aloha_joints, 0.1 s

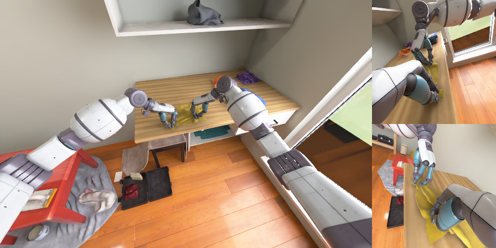R joints 76 23 -34 79 73 -82 -37, 810 -75 818, -11 10 -99, 35 93 5, 0, tips 22 56 149, 30 68 153, 6 65 151. L joints 78 42 -52 100 77 -62 -12, 733 91 822, -7 -13 -99, -55 84 -7, 4, tips 22 -47 154, 30 -63 155, 6 -79 154. Torso joints 399. Base. Head 0 46. Camera 226 0 1351, 69 0 -72, 0 -100 0
[1.365, 0.737, -0.915, 1.739, 1.349, -1.081, -0.217, 0.03, 0.022, -0.047, 0.154, 0.030, -0.063, 0.155, 0.006, -0.079, 0.154, 1.332, 0.406, -0.590, 1.377, 1.275, -1.438, -0.646, 0.00, 0.022, 0.056, 0.149, 0.030, 0.068, 0.153, 0.006, 0.065, 0.151, 0.399, 0.000, 0.000, 0.000, 0.000, 0.804]

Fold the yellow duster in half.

[1.363, 0.732, -0.917, 1.730, 1.351, -1.079, -0.224, 0.00, 0.022, -0.054, 0.153, 0.030, -0.059, 0.154, 0.006, -0.079, 0.155, 1.332, 0.403, -0.592, 1.366, 1.275, -1.438, -0.650, 0.00, 0.024, 0.071, 0.143, 0.030, 0.053, 0.147, 0.006, 0.063, 0.150, 0.399, 0.000, 0.000, 0.000, 0.001, 0.804]
